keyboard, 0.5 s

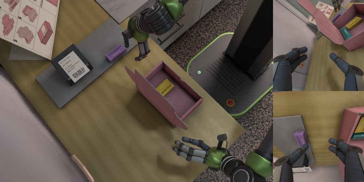R -103 1012 492, -25 94 -24, 66 -1 -75, 53, tips 0 -36 145, 12 35 146, -12 34 146. L 66 973 129, -88 21 43, 39 83 40, 59, tips 0 39 146, 12 -37 147, -12 -38 147. Base. Camera 1996, -8 95 31, 100 9 0

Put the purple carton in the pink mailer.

R> a63 f18 w18 e2 L> x1
